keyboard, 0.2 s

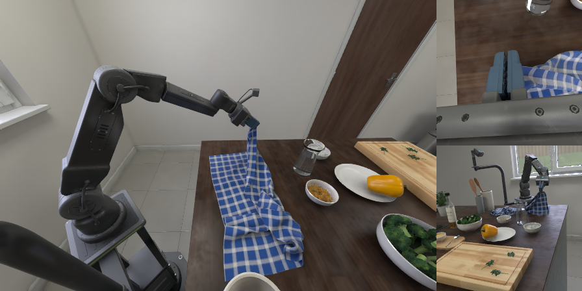R 154 294 553, 81 59 -1, 4 -7 -100, 2. Camera 492, 0 59 81, 100 0 0

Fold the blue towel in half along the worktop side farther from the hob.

> d28 r5 w2 j2 z2
